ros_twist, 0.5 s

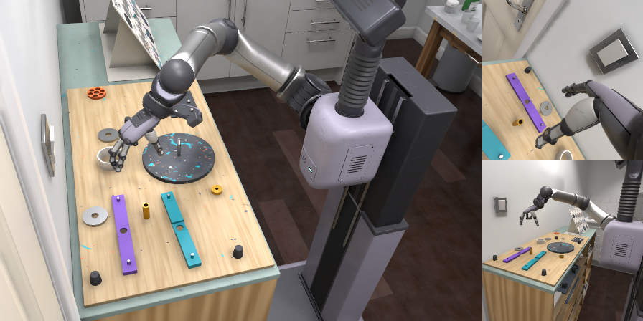R 544 0 204, 0 0 -100, 97 26 0, 81, tips 13 -11 103, 20 89 104, 5 90 105, -9 33 57. Base. Camera 615 756 898, -28 -69 -67, -95 30 9

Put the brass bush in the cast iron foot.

twist: {linear: {x: -0.013, y: 0.001, z: -0.053}, angular: {x: 0.00, y: 0.00, z: 0.00}}
gripper: {position: 0.051}
thumb: {thumb_x: 0.001, thumb_y: 0.038, thumb_z: 0.002}
index: {index_x: 0.001, index_y: -0.042, index_z: 0.002}
middle: {middle_x: 0.000, middle_y: -0.039, middle_z: 0.000}
ring: {ring_x: 0.000, ring_y: 0.000, ring_z: 0.000}
cmd_vel: {linear: {x: 0.000, y: 0.000}, angular: {z: 0.000}}
